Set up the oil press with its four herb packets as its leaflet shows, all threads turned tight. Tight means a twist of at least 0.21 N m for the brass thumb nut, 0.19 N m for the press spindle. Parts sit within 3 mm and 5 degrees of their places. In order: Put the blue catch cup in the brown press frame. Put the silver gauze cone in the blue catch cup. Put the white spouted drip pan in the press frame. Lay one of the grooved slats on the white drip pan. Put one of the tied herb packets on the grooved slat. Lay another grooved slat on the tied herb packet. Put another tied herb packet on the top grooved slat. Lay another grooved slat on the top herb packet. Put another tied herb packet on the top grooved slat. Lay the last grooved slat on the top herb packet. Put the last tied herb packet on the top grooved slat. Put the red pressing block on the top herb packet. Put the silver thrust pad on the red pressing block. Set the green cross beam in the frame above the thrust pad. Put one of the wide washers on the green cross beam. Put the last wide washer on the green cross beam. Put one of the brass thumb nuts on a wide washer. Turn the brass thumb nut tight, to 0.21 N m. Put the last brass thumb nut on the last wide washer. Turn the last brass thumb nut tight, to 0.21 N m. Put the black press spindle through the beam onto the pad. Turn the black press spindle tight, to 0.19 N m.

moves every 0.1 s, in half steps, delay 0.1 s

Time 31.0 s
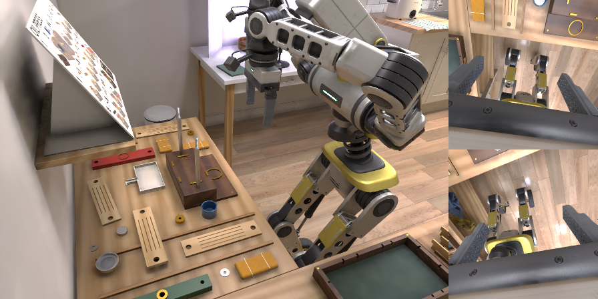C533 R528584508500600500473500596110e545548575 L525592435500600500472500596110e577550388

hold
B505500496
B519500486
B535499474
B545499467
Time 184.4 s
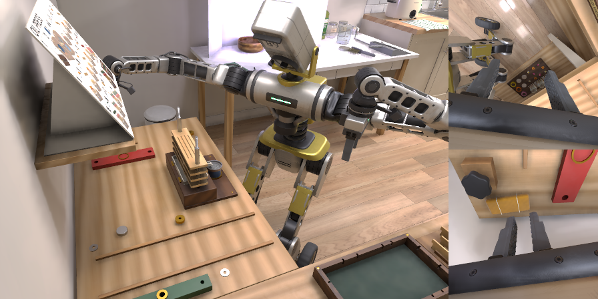C533 R383652527469593482555502417020e450615589 L594628445500600500446500416067e660602441

R426566506
R446554503498504500500
R468540501
R486520500
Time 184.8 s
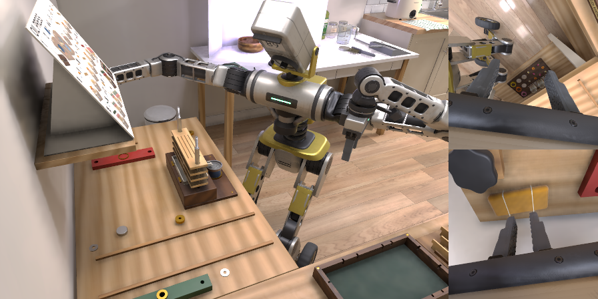C533 R370665528469593481552500415020e446613581 L594628445500600500446500416067e660602441

hold
hold
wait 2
R494512496
R488524492
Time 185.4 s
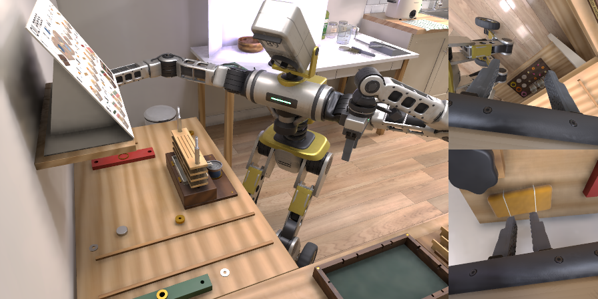C533 R369666528468593481552500415020e446613579 L594628445500600500446500416067e660602441

R484530490
R484532492498500502500
R490528496
R496522498500500500500
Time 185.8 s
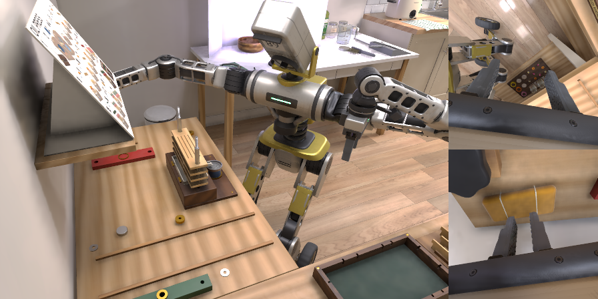C533 R366672526468593480552500415020e444613575 L594628445500600500446500416067e660602441

R498516498
R500514498
R508508494
R516506490
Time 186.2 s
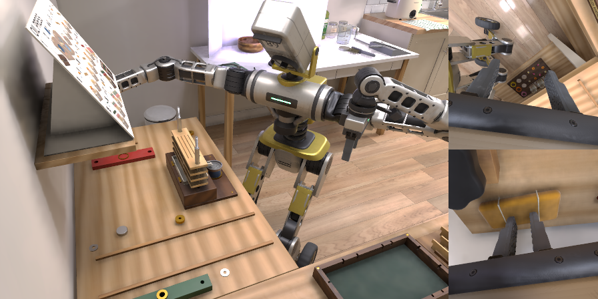C533 R365676526468593480552500415020e444614574 L594628445500600500446500416067e660602441

R520506485
R522506483
R522506483
R522506483
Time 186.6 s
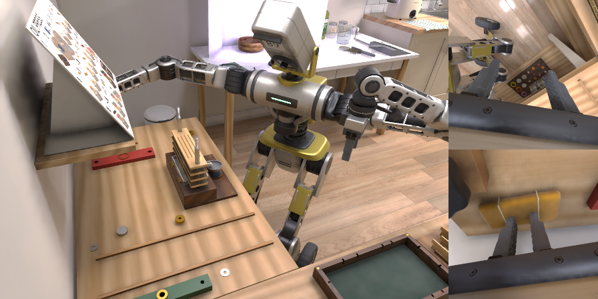C533 R369676523467592480552500415020e445614576 L594628445500600500446500416067e660602441

R522506485
R520506487
R512506492
R506504496
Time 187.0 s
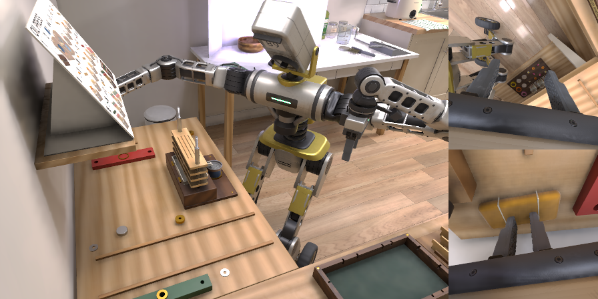C533 R373676520467592480552500415020e445614577 L594628445500600500446500416067e660602441

R504496498
R502488500
R500480500
R500480500
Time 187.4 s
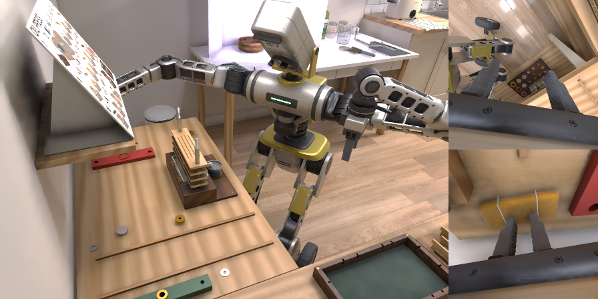C533 R373674520468593480553500415020e445614577 L594628445500600500446500416067e660602441

R500488500
hold
hold
hold
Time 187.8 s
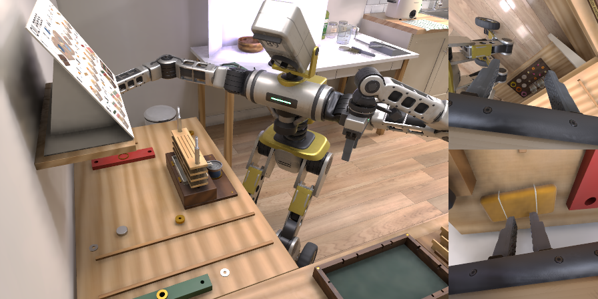C533 R373672520468593480552500415020e445613578 L594628445500600500446500416067e660602441

R502494494498506498540
R504488488498512494540
R506486488496522490536
R506490490494534486500
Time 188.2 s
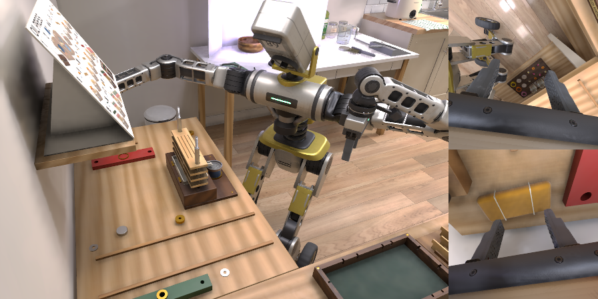C533 R374670518470594481544496410064e445612576 L594628445500600500446500416067e660602441

R504492492494542484500
R504496494494546482500
R506498496494544484500
R504498498496538486500
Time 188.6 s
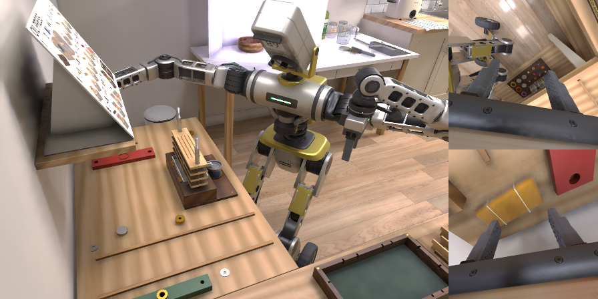C533 R375669517476596485513488402070e443611571 L594628445500600500446500416067e660602441

R504496498496544484500
R504496496496554482500
R504496496498560482500
R506496496500560482500e495486460
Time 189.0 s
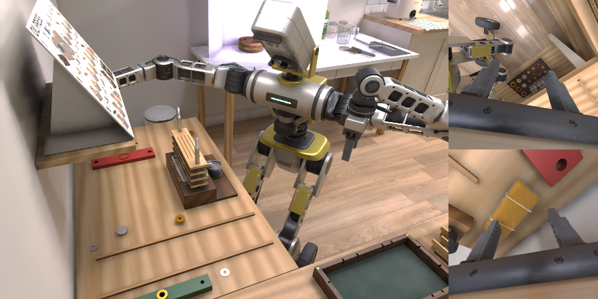C533 R376668516484598490473486405070e442610565 L594628445500600500446500416067e660602441

R506496496500558484500
R504496496500554486500
R502498498500546488500
R502498498502540490500
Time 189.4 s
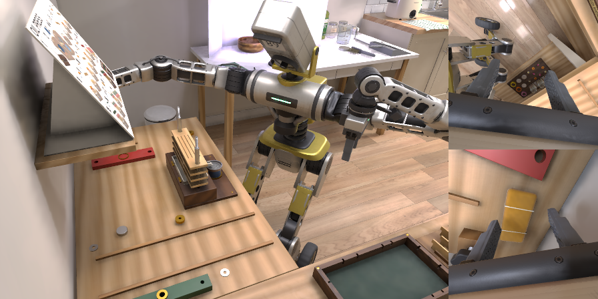C533 R377668515492600495437491423070e442609557 L594628445500600500446500416067e660602441

R504496498504544490500
R504496496504548488500
R502496498504542490500
R502498498504530494500
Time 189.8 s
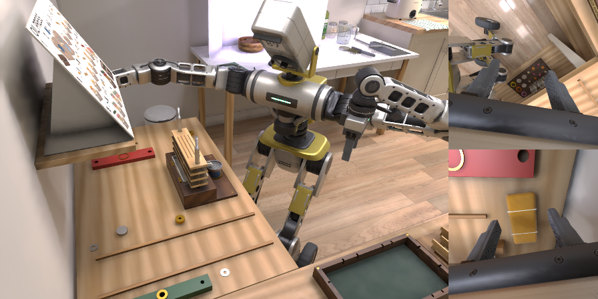C533 R377667515499600499415498447070e442609549 L594628445500600500446500416067e660602441

R502500500502516498500
hold
hold
hold
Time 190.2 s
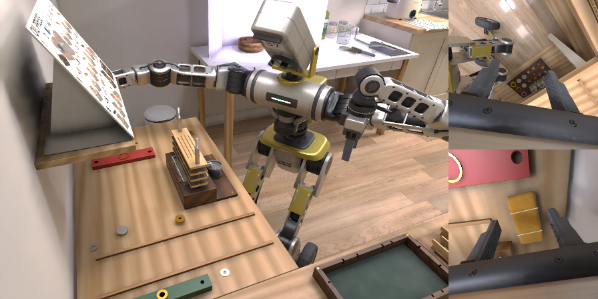C533 R378667515500600500411500454070e442609548 L594628445500600500446500416067e660602441

R500518500500498500500
R500536502
R500550502
R500550500
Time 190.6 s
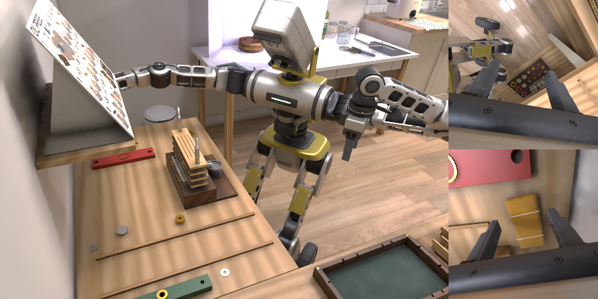C533 R378673515500600500412500453070e441612549 L594628445500600500446500416067e660602441

R500542500
R500528500
R500514500500498500500
hold
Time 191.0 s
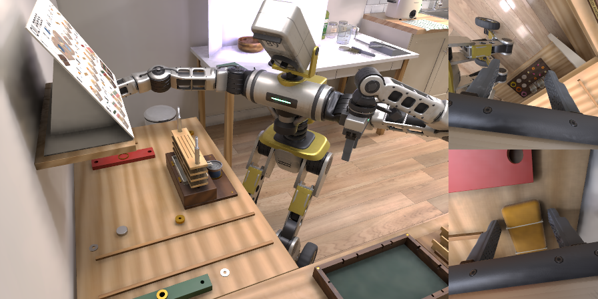C533 R378680515500600500412500453070e441615548 L594628445500600500446500416067e660602441

hold
R500500500500500500478
hold
hold
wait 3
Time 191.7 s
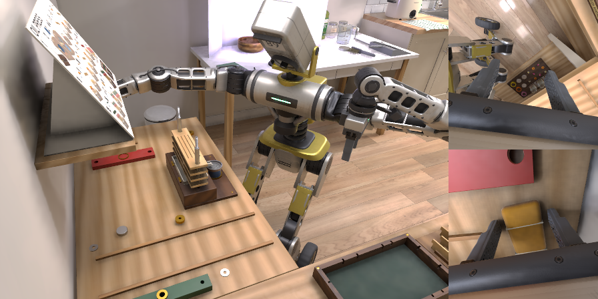C533 R378680515500600500412500452051e441615548 L594628445500600500446500416067e660602441

hold
hold
R506482502500492500496
R512464504500480500500
R524460507500460500500
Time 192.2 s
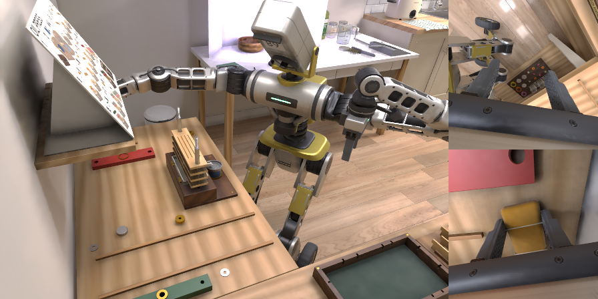C533 R379677515500600500414500449052e441613551 L594628445500600500446500416067e660602441

R534468509500442500500
R540478513500432500500
R542486513500430498500
R540492511500436498500
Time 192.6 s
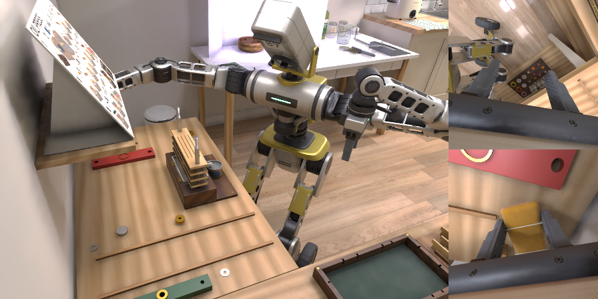C533 R386671517500600500444500417052e442610564 L594628445500600500446500416067e660602441

R534496509500444500500
R526498507500456500500
R520500505500466500500e505498520
R524500505500460500500e507498524
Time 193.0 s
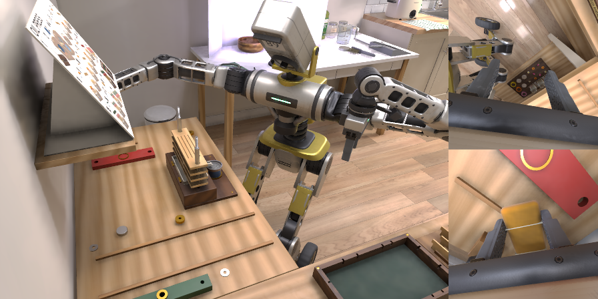C533 R393671519500600500480500402052e444610571 L594628445500600500446500416067e660602441

R534498507500448500500e509502532
R544498509500438500500
R550498507500432500500
R558496502500428498500
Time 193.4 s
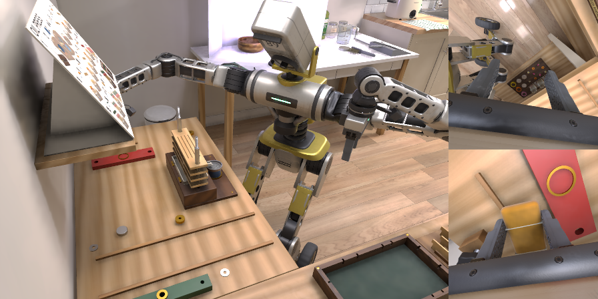C533 R401671521500600500520500402052e446612579 L594628445500600500446500416067e660602441

R564496496500428498500
R570494490500430500500
R572492486500436500500
R560494484500454500500
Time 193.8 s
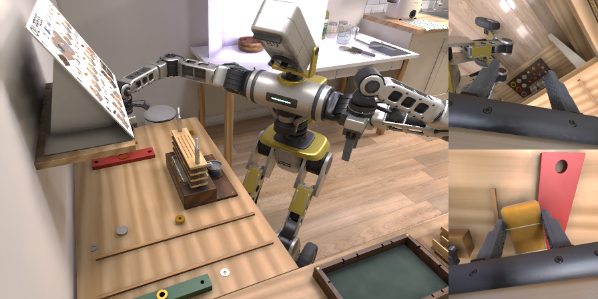C533 R415669520500600500567500426052e448614585 L594628445500600500446500416067e660602441

R546494485500470498500
R544492481500474498500
R549486473500468500500
R559470456500456500500
